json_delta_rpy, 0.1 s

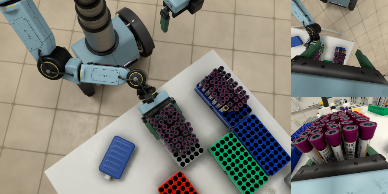R 661 -76 43, 96 -3 -27, -3 -100 2, 105. L 448 100 318, 0 0 -100, 0 100 0, 110. Camera 707 -227 975, -19 15 -97, 60 80 1

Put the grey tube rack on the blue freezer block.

{"right": {"position": {"x": -5.3, "y": -2.6, "z": 15.1}, "rotation": {"roll": 0.0, "pitch": 0.0, "yaw": -0.9}, "grip": 0.77}}
